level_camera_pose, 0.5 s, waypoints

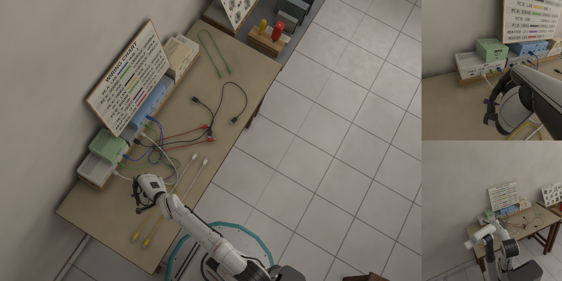R -222 1883 403, -44 89 -12, -24 0 97, 0, tips 25 51 154, 26 77 157, 9 64 89, -14 61 80, -31 59 72. Base. Camera 1973, 5 94 33, 100 -6 0
R445971351456589488476500597000t500500500i500500500m500500500r500500500l500500500 B500500500

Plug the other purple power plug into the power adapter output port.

R447966370457589514531500595000t502514494i503485491m500500501r499500500l501499500
